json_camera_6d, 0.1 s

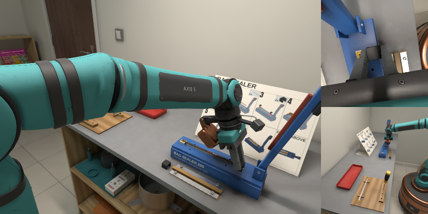R 244 174 616, 27 94 19, -61 32 -73, 25. Base. Camera 518, 2 -91 -42
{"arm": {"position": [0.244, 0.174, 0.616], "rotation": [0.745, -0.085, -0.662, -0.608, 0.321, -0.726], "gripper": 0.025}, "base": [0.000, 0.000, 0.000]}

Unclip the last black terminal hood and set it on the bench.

{"arm": {"position": [0.217, 0.202, 0.585], "rotation": [0.745, -0.085, -0.662, -0.609, 0.319, -0.726], "gripper": 0.001}, "base": [0.000, 0.000, 0.000]}
